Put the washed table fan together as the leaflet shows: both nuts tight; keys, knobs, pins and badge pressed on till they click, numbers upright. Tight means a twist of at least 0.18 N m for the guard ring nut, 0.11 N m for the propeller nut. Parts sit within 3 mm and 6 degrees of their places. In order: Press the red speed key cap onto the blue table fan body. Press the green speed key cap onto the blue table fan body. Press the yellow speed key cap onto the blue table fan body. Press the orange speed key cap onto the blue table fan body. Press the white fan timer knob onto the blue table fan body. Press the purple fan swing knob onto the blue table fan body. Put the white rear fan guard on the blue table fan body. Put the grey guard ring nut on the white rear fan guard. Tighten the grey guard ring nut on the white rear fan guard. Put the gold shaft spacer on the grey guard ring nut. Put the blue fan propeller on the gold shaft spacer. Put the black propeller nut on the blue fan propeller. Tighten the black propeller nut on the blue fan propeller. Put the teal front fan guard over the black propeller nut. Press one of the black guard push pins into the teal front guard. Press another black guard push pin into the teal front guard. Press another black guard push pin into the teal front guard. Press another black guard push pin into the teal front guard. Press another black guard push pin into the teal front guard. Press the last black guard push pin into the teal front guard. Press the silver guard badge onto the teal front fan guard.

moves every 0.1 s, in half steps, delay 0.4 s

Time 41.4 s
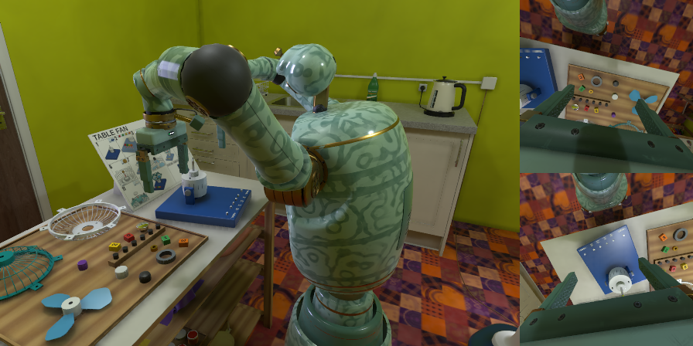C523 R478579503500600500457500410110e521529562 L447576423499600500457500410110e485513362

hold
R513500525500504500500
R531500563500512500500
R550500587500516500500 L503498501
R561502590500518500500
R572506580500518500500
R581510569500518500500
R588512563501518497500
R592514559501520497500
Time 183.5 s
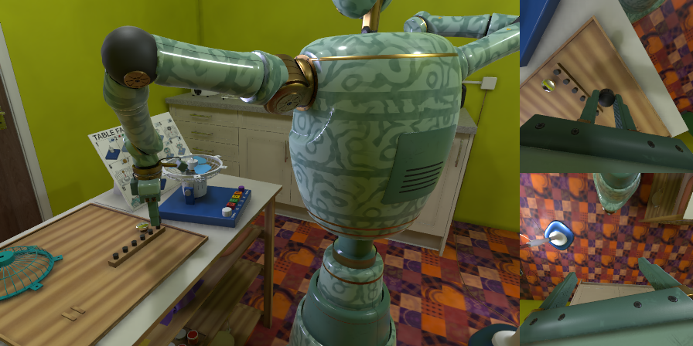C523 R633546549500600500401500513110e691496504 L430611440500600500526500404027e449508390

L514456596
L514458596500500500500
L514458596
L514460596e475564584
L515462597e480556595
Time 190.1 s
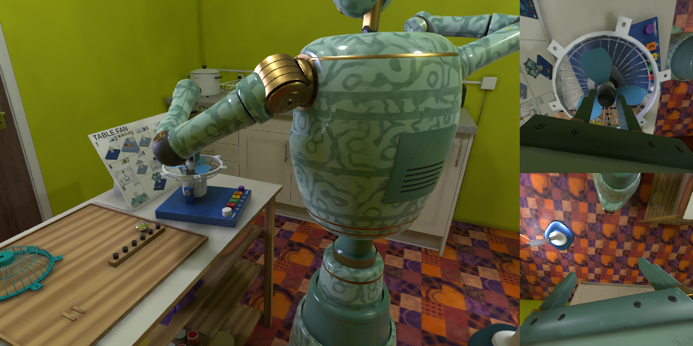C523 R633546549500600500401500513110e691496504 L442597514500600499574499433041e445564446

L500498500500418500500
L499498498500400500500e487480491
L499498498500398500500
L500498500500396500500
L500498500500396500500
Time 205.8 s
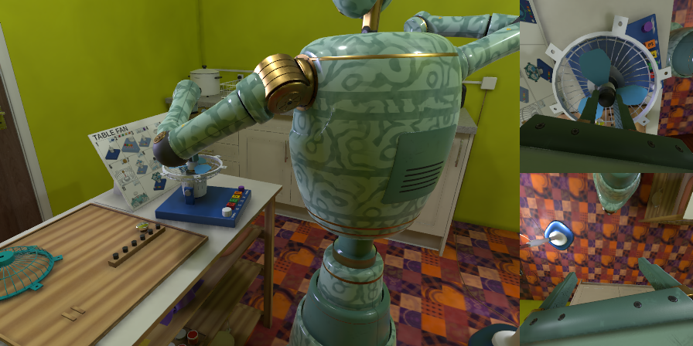C523 R633546549500600500401500513110e691496504 L442597515500600500571500429026e445565446

L500500500500436500500
L502500499500406500500
L502500499500396500500
L500498500500394500500e488480495
L500498500499394498500
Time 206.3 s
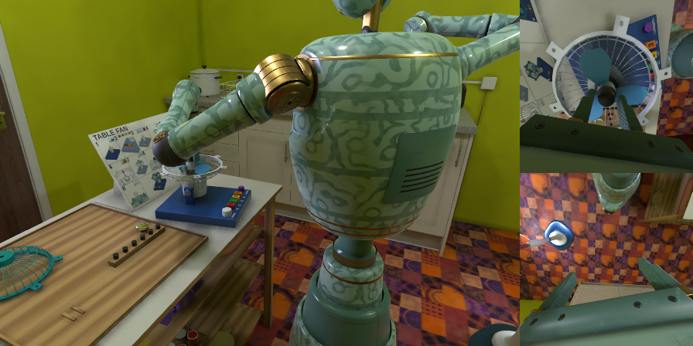C523 R633546549500600500401500513110e691496504 L442597514500600500575500434040e445564446

L502498499499396498500
L502500499500396500500
L500500500500396500500
L500500500500396500500e495488498
L500498500500394500500
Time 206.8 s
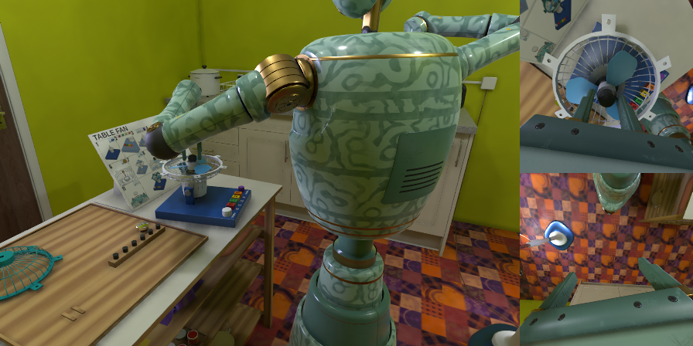C523 R633546549500600500401500513110e691496504 L442597514500600500596500529040e441557444

L502498499499396498500
L500498500499396498500
L499500498498394501500
L499500498498394501500
L502498499500396500500
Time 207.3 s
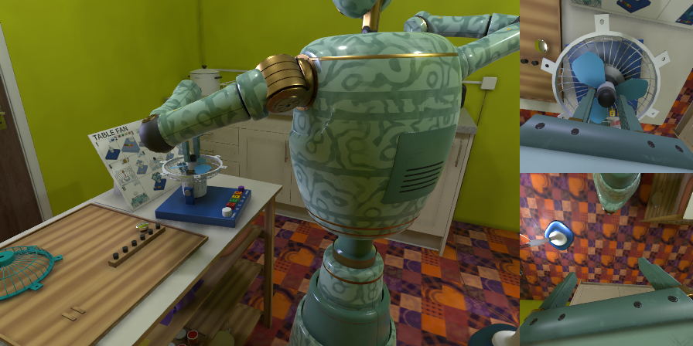C523 R633546549500600500401500513110e691496504 L442597514500600500539500592040e439554443

L502498499499396498500
L500500500499396498500e497492499
L500500500500394500500
L500500500500394500500
L500498500500396500500
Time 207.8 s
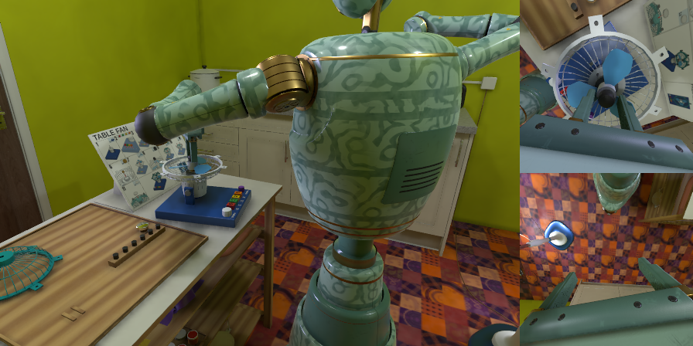C523 R633546549500600500401500513110e691496504 L442597514500600500446500584040e437549443

L500498500500396500500
L502500499499396498500
L499500498499394498500
L499498498500394500500
L500498500500396500500
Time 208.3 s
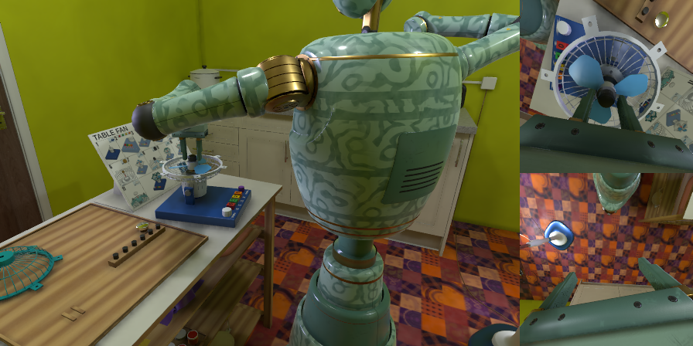C523 R633546549500600500401500513110e691496504 L442597515500600500400500504040e436546443

L502500499499396498500
L502500499499396498500
L500498500500396500500
L500498500500394500500
L499498498500418500500
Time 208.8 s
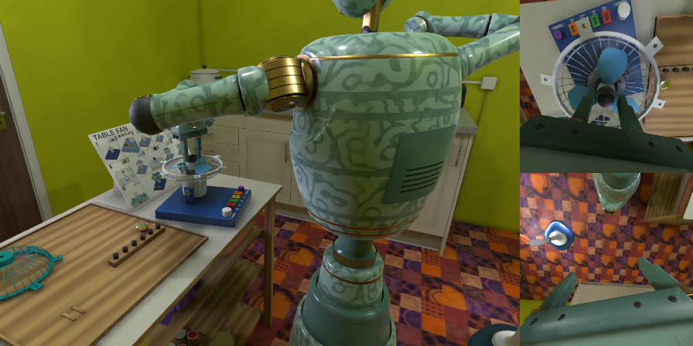C523 R633546549500600500401500513110e691496504 L442597514500600500441500420040e435542443

L500500500500460500500
L500500500500490500500
hold
hold
L502498499500500500460
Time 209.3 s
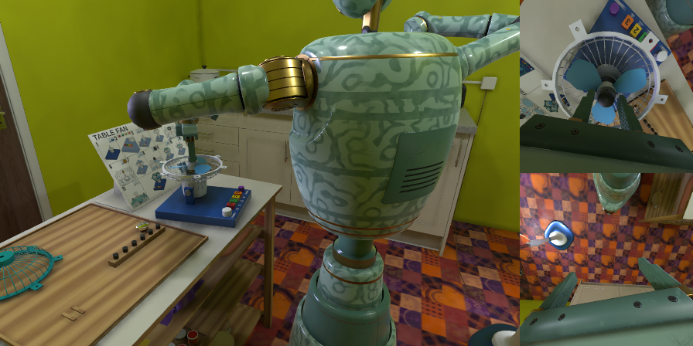C523 R633546549500600500401500513110e691496504 L442597514500600500530500405040e435539443

hold
hold
hold
L502500499500524500500
L502500499500564500500e503514501
